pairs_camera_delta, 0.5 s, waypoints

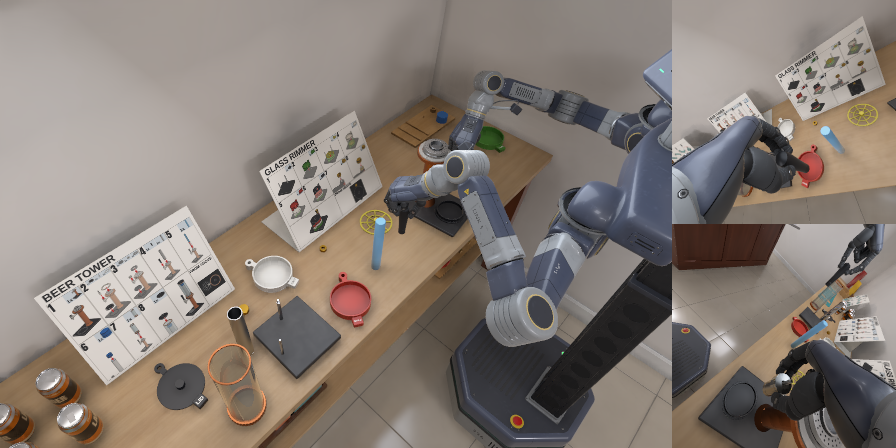R 395 -194 1411, 2 65 76, -53 65 -54, 24, tips 15 27 124, 24 66 125, 6 66 125, -10 40 63, -21 40 57. L 166 -31 1103, 0 65 76, 87 38 -32, 15, tips 14 -31 124, 23 -61 125, 5 -61 125, -10 -43 56, -22 -42 51. Base. Camera 1196, 0 -65 -76

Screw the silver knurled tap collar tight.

R: position x=+0 y=+1 z=+0 rotation rx=+0.8 ry=+37.0 rz=+43.7 grip=-15 thumb thumb_x=+3 thumb_y=+19 thumb_z=-5 index index_x=-1 index_y=-11 index_z=-3 middle middle_x=-1 middle_y=-11 middle_z=-4 ring ring_x=+0 ring_y=+0 ring_z=-4 little little_x=+0 little_y=+0 little_z=-3 | L: position x=+0 y=+0 z=+0 rotation rx=-0.1 ry=+0.0 rz=+0.0 grip=-14 thumb thumb_x=+3 thumb_y=-31 thumb_z=-13 index index_x=-3 index_y=+16 index_z=-6 middle middle_x=+0 middle_y=+15 middle_z=-7 ring ring_x=+0 ring_y=+1 ring_z=+0 little little_x=+0 little_y=+0 little_z=+0
